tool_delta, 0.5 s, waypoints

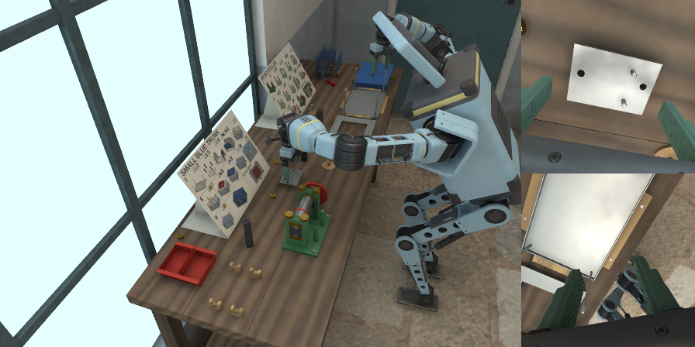R 509 878 1861, -1 100 0, 95 1 33, 52. L 49 1020 1302, 2 100 -1, 37 0 93, 110. Base. Camera 1083, -4 62 78, 100 7 0

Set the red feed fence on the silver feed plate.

R500500500 L502504542500502501500 B500500500
